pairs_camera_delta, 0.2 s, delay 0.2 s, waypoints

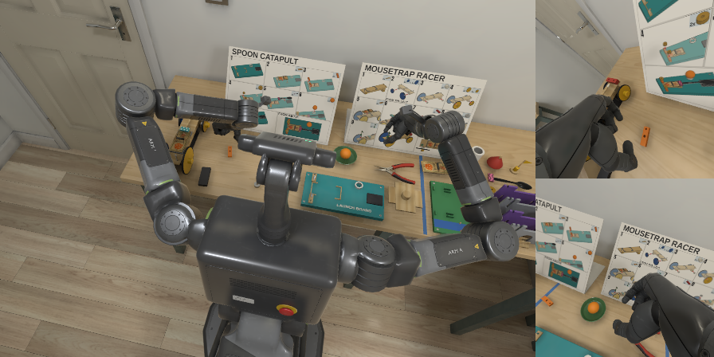R 379 -138 1083, -42 43 80, 20 -81 55, 19, tips 15 23 124, 15 71 126, 6 43 74, -10 41 66, -22 40 59. L -131 -151 1203, -3 55 83, 71 59 -37, 23, tips 16 -21 106, 16 -74 108, 6 -43 74, -10 -40 66, -21 -39 60. Base. Camera 1023, 2 -56 -83

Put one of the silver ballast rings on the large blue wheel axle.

R: rotation rx=+0.0 ry=+0.3 rz=-0.2 grip=-1 thumb thumb_x=+0 thumb_y=+0 thumb_z=+0 index index_x=+0 index_y=+0 index_z=+0 middle middle_x=+0 middle_y=+0 middle_z=-1 ring ring_x=+0 ring_y=+0 ring_z=+0 little little_x=+0 little_y=+0 little_z=-1 | L: position x=+54 y=+51 z=-14 rotation rx=-0.8 ry=+7.0 rz=+9.9 grip=-4 thumb thumb_x=+1 thumb_y=-2 thumb_z=+0 index index_x=+1 index_y=+4 index_z=-1 middle middle_x=+0 middle_y=+0 middle_z=-1 ring ring_x=+0 ring_y=+0 ring_z=+0 little little_x=+1 little_y=+0 little_z=-1 | base forward=+0 left=+0 turn_left=+0.0
